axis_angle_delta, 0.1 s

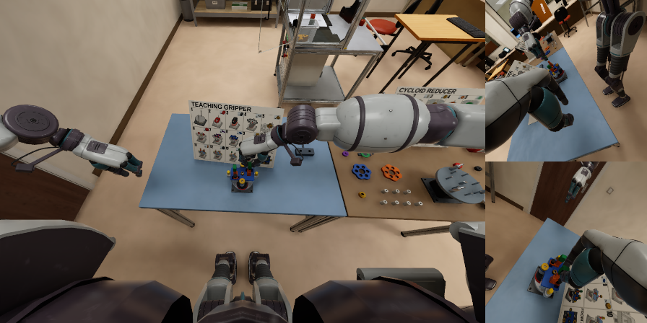R 404 -30 198, 0 6 -100, 16 98 6, 0, tips 21 45 153, 24 73 155, 9 56 79. L 349 398 226, 0 0 -100, 0 100 0, 13, tips 22 -35 153, 23 -81 155, 9 -54 92. Base. Head 0 60. Camera 98 0 748, 50 0 -87, 0 -100 0

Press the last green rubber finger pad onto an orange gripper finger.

right position: 0.0 0.0 0.0; gripper: 0.0; thumb: 0.4 2.3 -0.9; index: 0.4 -2.0 -0.8; middle: 0.0 -0.1 0.0
left position: 0.0 0.0 0.0; gripper: 1.3; thumb: 0.0 0.0 0.0; index: 0.0 0.0 0.0; middle: 0.0 0.0 0.0
base: 0.0 0.0 0.0
